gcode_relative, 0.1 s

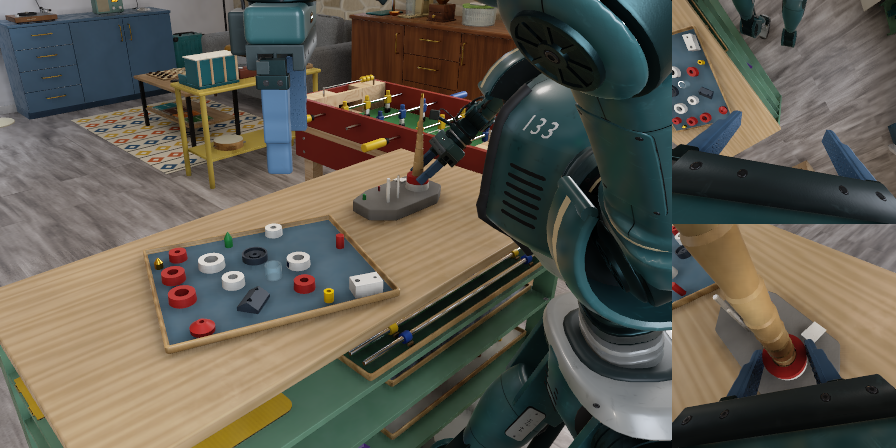R 179 -709 66, 70 12 -71, 18 -98 1, 55. L 383 164 452, 0 0 -100, 0 100 0, 110. Base. Camera 308 679 622, 6 -89 -45, -100 -6 -1

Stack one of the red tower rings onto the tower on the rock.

T1 G91 G1 X0.0 Y0.0 Z0.0 A0.0 B0.0 C0.0 S45.2
